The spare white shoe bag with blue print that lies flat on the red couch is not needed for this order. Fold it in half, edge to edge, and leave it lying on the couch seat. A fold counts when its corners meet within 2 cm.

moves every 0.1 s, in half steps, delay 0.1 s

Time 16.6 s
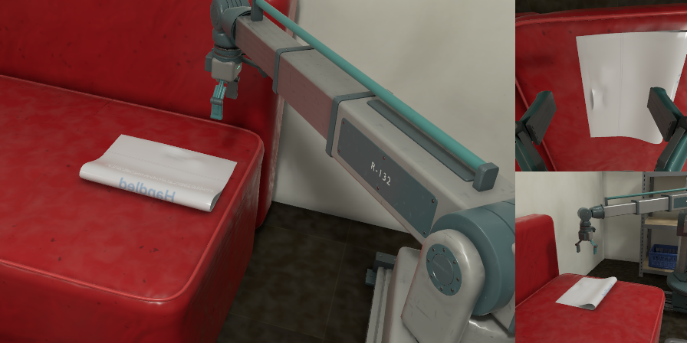C535 R495676565500600500474500404096e505618543

done
